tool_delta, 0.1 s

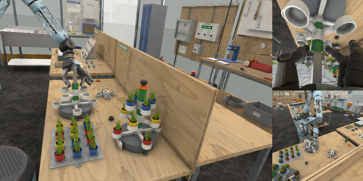R -360 442 1116, 35 77 -53, 84 0 54, 53, tips 0 -39 176, 30 106 171, 0 37 178, -30 106 170. Camera 1408, 4 37 93, 99 -10 0

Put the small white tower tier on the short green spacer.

R500500499500500500504t500498500i500516488m500501500r500515489
